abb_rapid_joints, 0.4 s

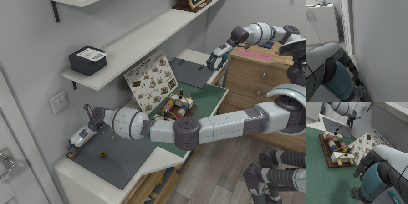R joints 131 50 -80 123 93 -53 11, 625 -2 213, 7 16 -98, 41 89 18, 28, tips 21 34 153, 30 82 155, 6 82 154. L joints 121 64 -93 46 51 -61 113, 833 944 36, 47 15 -87, 30 -95 0, 15, tips 22 -33 153, 23 -84 155, 8 -54 93. Torso joints 287. Base. Camera -92 1229 1034, 57 -53 -63, -69 -73 -1
T_ROB_R: MoveAbsJ [131.1,50.4,-80.2,123.4,92.6,-53.2,11.0], vmax, fine, tool0;
T_ROB_R: g_MoveTo 28.0;
T_ROB_R: Set_thumb [21.4,33.9,153.3];
T_ROB_R: Set_index [29.9,82.3,155.0];
T_ROB_R: Set_middle [6.0,82.3,154.1];
T_ROB_L: MoveAbsJ [120.8,63.8,-93.0,45.8,50.7,-61.2,113.3], vmax, fine, tool0;
T_ROB_L: g_MoveTo 15.5;
T_ROB_L: Set_thumb [21.7,-33.0,152.7];
T_ROB_L: Set_index [23.1,-83.5,154.6];
T_ROB_L: Set_middle [8.3,-54.2,93.1];
Set_torso [287.3];
Set_base [0.0,0.0,0.0];

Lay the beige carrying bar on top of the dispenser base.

T_ROB_R: MoveAbsJ [131.3,50.4,-80.1,123.3,92.8,-53.3,11.0], vmax, fine, tool0;
T_ROB_R: g_MoveTo 28.5;
T_ROB_R: Set_thumb [21.5,33.9,153.3];
T_ROB_R: Set_index [29.6,82.8,155.0];
T_ROB_L: MoveAbsJ [121.8,64.9,-95.5,49.1,50.0,-64.1,118.7], vmax, fine, tool0;
T_ROB_L: g_MoveTo 15.7;
T_ROB_L: Set_thumb [21.2,-33.4,153.1];
T_ROB_L: Set_index [23.0,-83.2,154.5];
T_ROB_L: Set_middle [8.7,-54.5,93.1];
Set_torso [285.6];
Set_base [-0.1,0.0,0.0];
